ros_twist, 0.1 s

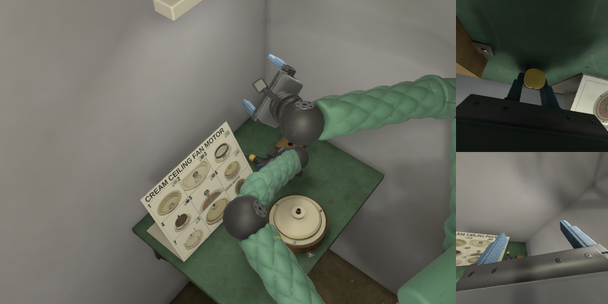R 660 37 1617, 89 -35 -31, -2 -69 72, 110. L 849 -184 886, 68 10 -72, -15 99 0, 32. Camera 117 604 2392, 46 -39 -80, -68 -73 -4

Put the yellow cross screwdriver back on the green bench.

right_twist: {linear: {x: 0.004, y: 0.001, z: -0.002}, angular: {x: 0.00, y: 0.00, z: 0.00}}
right_gripper: {position: 0.110}
left_twist: {linear: {x: 0.000, y: 0.002, z: -0.008}, angular: {x: 0.00, y: 0.00, z: 0.00}}
left_gripper: {position: 0.020}
